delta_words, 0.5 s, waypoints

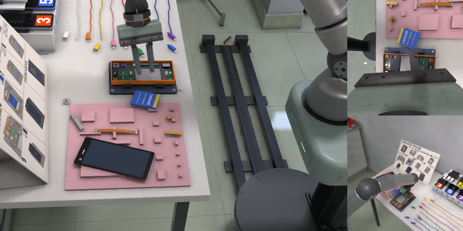R -7 857 983, 19 89 -41, -97 11 -22, 23. Camera 918, 6 72 69, 100 -8 0

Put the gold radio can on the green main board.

R right 59 down 9 near 103 tipnear 3 ccw 12 tipleft 4 open 1
